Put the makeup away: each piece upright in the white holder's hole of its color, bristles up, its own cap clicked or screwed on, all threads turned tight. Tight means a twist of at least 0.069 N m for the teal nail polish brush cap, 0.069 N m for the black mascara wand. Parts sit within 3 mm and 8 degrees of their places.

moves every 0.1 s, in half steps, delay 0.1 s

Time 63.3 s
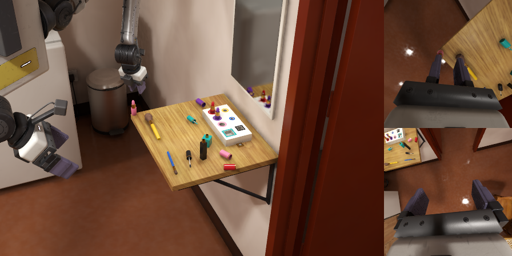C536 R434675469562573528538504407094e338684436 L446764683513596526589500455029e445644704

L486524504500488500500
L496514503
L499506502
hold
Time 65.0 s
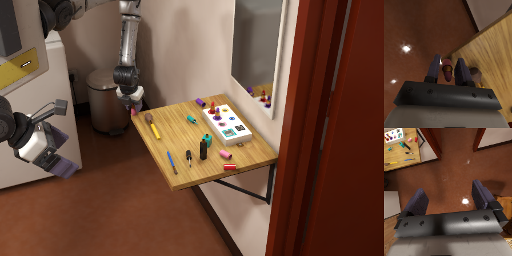C536 R434675469562573528538504407094e338684436 L443786684511596527593500462033e442668706

L500500500500500500484
hold
hold
hold
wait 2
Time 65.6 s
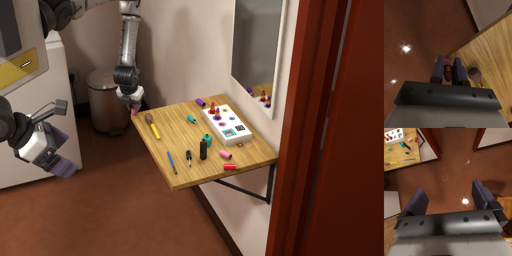C536 R434675469562573528538504407094e338684436 L443786684511596527593500462020e442668706

L500492500
L500476500
L510452498500504500500
L529428493499512502500
L554418484497520501500
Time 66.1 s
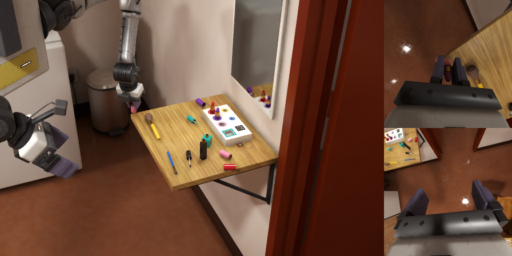C536 R434675469562573528538504407094e338684436 L443783684511596527592500462020e443663706

L579428474497524501500
L597444468499524502500
L605458465499524502500
L609466465498524499500
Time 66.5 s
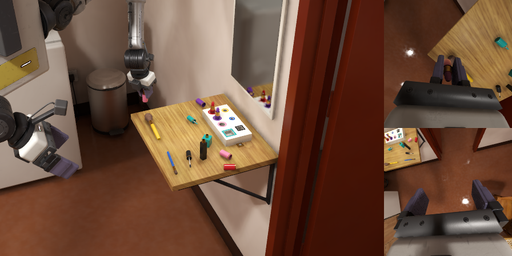C536 R434675469562573528538504407094e338684436 L456767680514596524586500449020e445649704

L610474464498526499500
L611480462500526500500
L613486463500524500500
L613492463500524500500
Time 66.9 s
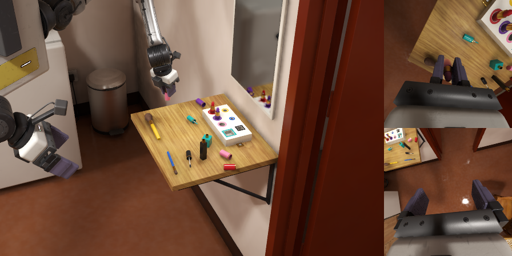C536 R434675469562573528538504407094e338684436 L482760672518596520574500433020e446651704

L613498463501524498500
L613504463501526498500
L612512465499526497500e511612474
L612522465501526498500
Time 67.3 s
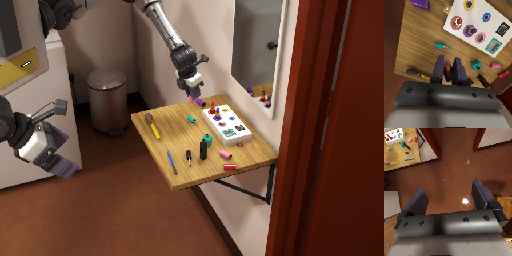C536 R434675469562573528538504407094e338684436 L503759665521596517564500423020e446669703

L609534465502528496500
L589548469502526496500
L564558478502522496500
L536556488502516496500
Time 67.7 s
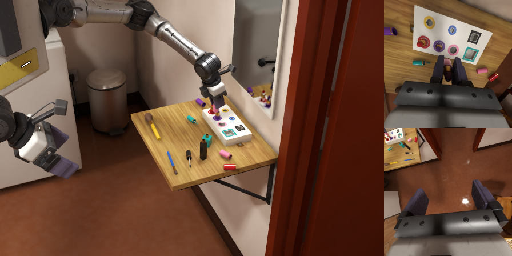C536 R434675469562573528538504407094e338684436 L527766657525596512546500411020e451692692

L515544497502510496500
L504528500
L502516501
hold
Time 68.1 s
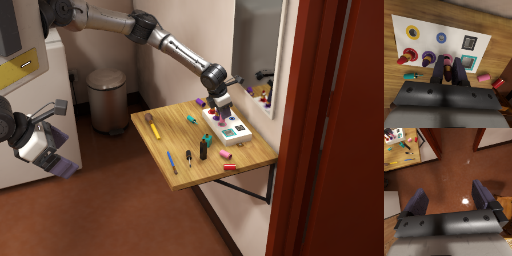C536 R434675469562573528538504407094e338684436 L532775656527596511539499408020e453699686

hold
hold
L499504502
L499510502499500502500
L500516500
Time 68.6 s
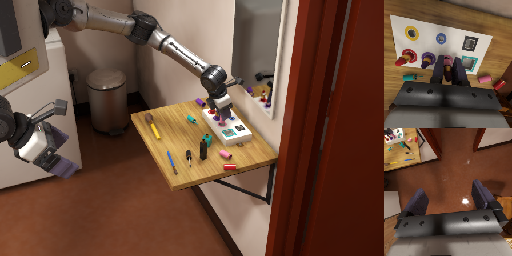C536 R434675469562573528538504407094e338684436 L532776656527596511539500408020e453700685

L501520498
L500524500
L500524500
L499520502
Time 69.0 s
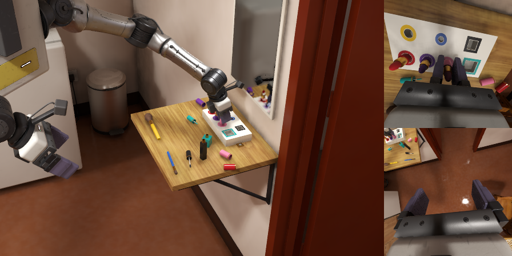C536 R434675469562573528538504407094e338684436 L532780656526596510539499408020e453702684

L500514500
L500508500
hold
hold
